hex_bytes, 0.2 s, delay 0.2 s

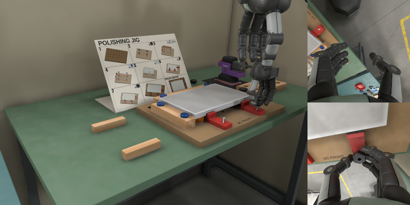R 385 334 897, 1 100 -3, 85 1 53, 26, tips 0 -21 145, 23 14 146, 0 22 148, -23 16 146. L 212 101 519, 0 100 0, -3 0 -100, 54, tips 0 37 145, 23 -35 146, 0 -35 146, -23 -35 146. Base. Camera 405, 0 36 93, 100 0 0

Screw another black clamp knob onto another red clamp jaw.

7EB7F5813800800800EB28008008008008008008007F2801800800800800800800800800800918800800800800800800800800800800800800800800800
